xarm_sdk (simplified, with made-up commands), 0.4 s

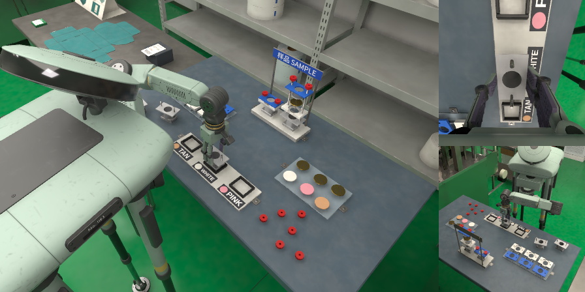R 476 -90 67, 0 0 -100, -98 20 0, 53. Base. Camera -110 -538 899, 55 40 -73, 59 -81 0
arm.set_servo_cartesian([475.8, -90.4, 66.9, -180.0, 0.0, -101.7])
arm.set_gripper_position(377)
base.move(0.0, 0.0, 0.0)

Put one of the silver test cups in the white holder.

arm.set_servo_cartesian([475.8, -90.4, 64.4, -180.0, 0.0, -101.7])
arm.set_gripper_position(343)
